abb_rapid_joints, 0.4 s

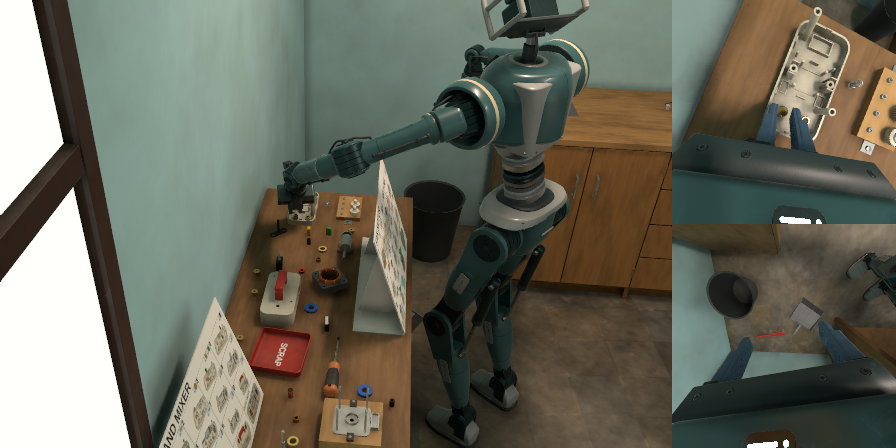R joints 59 58 -69 69 -103 80 -48, 498 -460 130, -1 -1 -100, -83 55 1, 92. L joints 60 59 -94 70 -72 33 -43, 525 389 42, 37 -30 -88, -63 -78 0, 18. Torso joints 476. Base. Camera -889 1630 1275, 58 -59 -56, -70 -71 2
T_ROB_R: MoveAbsJ [59.5,58.4,-68.7,68.7,-102.8,80.3,-47.9], vmax, fine, tool0;
T_ROB_R: g_MoveTo 92.2;
T_ROB_L: MoveAbsJ [60.0,59.3,-94.2,69.8,-71.9,33.1,-42.9], vmax, fine, tool0;
T_ROB_L: g_MoveTo 18.0;
Set_torso [475.9];
Set_base [0.0,0.0,0.0];

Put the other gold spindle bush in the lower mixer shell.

T_ROB_L: MoveAbsJ [59.6,59.3,-94.7,70.1,-72.4,31.5,-40.4], vmax, fine, tool0;
